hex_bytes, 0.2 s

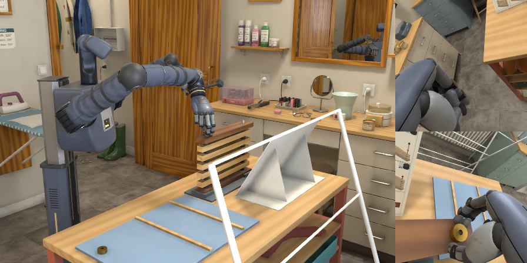R 35 429 1583, 1 100 0, 32 0 -95, 32, tips 15 23 124, 24 70 125, 6 70 125, -10 40 61, -22 40 56. L -29 414 2177, 3 100 -1, -99 3 17, 0, tips 21 -44 80, 17 -47 124, 6 -44 74, -10 -40 66, -22 -39 60. Base. Camera 687, 0 26 97, 100 0 0

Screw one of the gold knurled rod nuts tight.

80580A7FE8047FC405AA48008008008008008008008008008007FE812800800800800800800800800800FFF800800800800800800800800800800800800800800800800800800
